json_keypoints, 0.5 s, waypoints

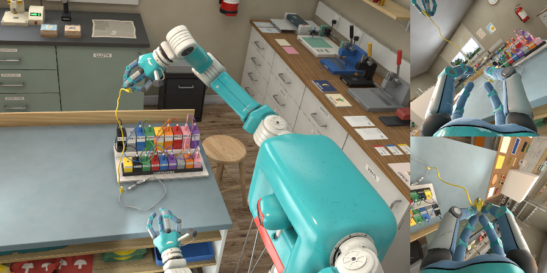R 503 -375 521, 66 -16 -73, 53 -59 61, 8, tips 0 -12 123, 14 0 123, 0 9 121, -8 0 121. L 419 -150 183, 8 -96 26, -100 -8 1, 30, tips 0 22 123, 22 0 123, 0 -22 123, -22 0 123. Base. Camera 623 744 1123, -27 -78 -56, -96 24 12
{"right": {"points": [423.6, -356.0, 609.0, 496.0, -367.0, 513.0, 510.7, -383.3, 529.9], "thumb": [0.0, -11.9, 122.9], "index": [14.3, 0.0, 123.4], "middle": [0.0, 9.1, 121.3], "ring": [-8.5, 0.0, 121.1]}, "left": {"points": [409.1, -34.8, 152.1, 394.2, -152.4, 183.2, 444.2, -148.2, 182.6], "thumb": [0.0, 21.8, 122.9], "index": [21.9, 0.0, 123.1], "middle": [0.0, -21.7, 123.2], "ring": [-22.1, 0.0, 122.9]}, "base": [0.0, 0.0, 0.000]}

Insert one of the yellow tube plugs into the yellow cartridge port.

{"right": {"points": [428.3, -338.8, 505.4, 474.3, -341.2, 393.9, 490.9, -356.7, 403.8], "thumb": [0.0, -9.1, 121.8], "index": [7.5, 0.0, 120.4], "middle": [0.0, 8.6, 121.1], "ring": [-8.0, 0.0, 121.0]}, "left": {"points": [409.7, -52.7, 156.9, 394.8, -170.3, 188.0, 444.7, -166.2, 187.4], "thumb": [0.0, 21.4, 122.9], "index": [21.7, 0.0, 123.0], "middle": [0.0, -21.0, 123.4], "ring": [-21.9, 0.0, 123.5]}, "base": [-0.1, 0.0, 0.000]}
